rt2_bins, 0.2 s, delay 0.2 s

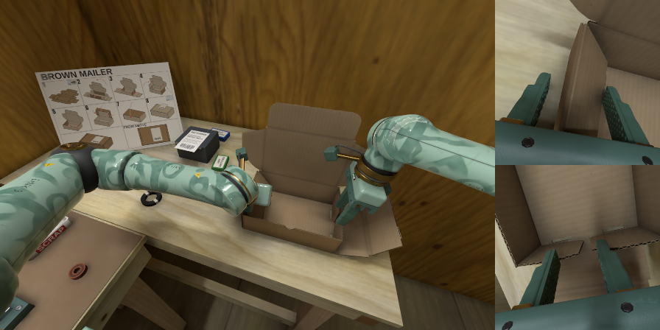R 478 -118 79, -7 14 -99, 100 -2 -8, 41. L 506 99 44, 65 -7 -76, -1 -100 8, 58. Base. Head 16 42. Camera 153 23 480, 71 20 -67, 28 -96 0

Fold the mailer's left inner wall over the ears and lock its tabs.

0 128 128 128 128 128 128 155 128 128 129 128 128 128 120 128 128 128 128 128
